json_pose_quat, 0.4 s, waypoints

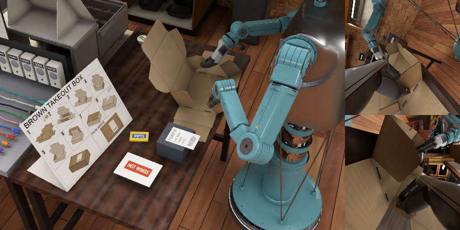R 491 -81 832, 69 9 -72, -17 99 -3, 0, tips 14 40 123, 20 52 125, 5 52 124. L 345 152 843, 37 8 -93, -20 98 0, 1, tips 16 -36 125, 21 -52 126, 4 -52 125. Base. Camera -118 1390 2078, 33 -63 -71, -88 -48 2
{"right": {"position": [0.491, -0.081, 0.832], "rotation": [0.373, -0.084, 0.924, 0.016], "gripper": 0.000, "thumb": [0.014, 0.040, 0.123], "index": [0.020, 0.052, 0.125], "middle": [0.005, 0.052, 0.124]}, "left": {"position": [0.345, 0.152, 0.843], "rotation": [0.191, -0.098, 0.977, 0.020], "gripper": 0.001, "thumb": [0.016, -0.036, 0.125], "index": [0.021, -0.052, 0.126], "middle": [0.004, -0.052, 0.125]}, "base": [0.000, 0.000, 0.000]}

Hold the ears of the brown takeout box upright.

{"right": {"position": [0.491, -0.082, 0.826], "rotation": [0.370, -0.086, 0.925, 0.012], "thumb": [0.023, 0.065, 0.112], "index": [0.019, 0.033, 0.115], "middle": [0.005, 0.047, 0.122]}, "left": {"position": [0.359, 0.151, 0.832], "rotation": [0.097, -0.100, 0.990, 0.010], "gripper": 0.000, "thumb": [0.019, -0.063, 0.113], "index": [0.019, -0.031, 0.116], "middle": [0.005, -0.044, 0.121]}, "base": [-0.001, 0.000, 0.000]}
